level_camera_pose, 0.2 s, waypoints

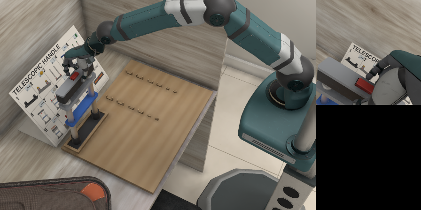R -281 1101 991, -12 97 -22, -88 0 47, 31, tips 15 15 124, 15 79 126, 6 43 74. Base. Camera 1456, 0 79 62, 100 -1 0
R430775498488597478412500547031t500500500i500500500m500500500 B500500500

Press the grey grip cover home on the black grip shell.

R429769497488597478412499547031t501500500 B499500500
